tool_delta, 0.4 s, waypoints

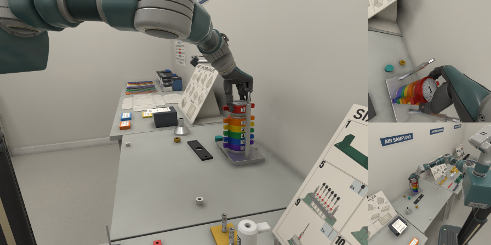R 174 207 798, 13 99 -12, 70 0 72, 68, tips 15 5 125, 24 87 126, 6 88 125, -11 43 56, -22 42 51. Base. Camera 388, -2 31 95, 100 5 0

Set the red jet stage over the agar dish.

R503500520500500500485t501522499i499489500m500489499r501499500l500500500 B500500500
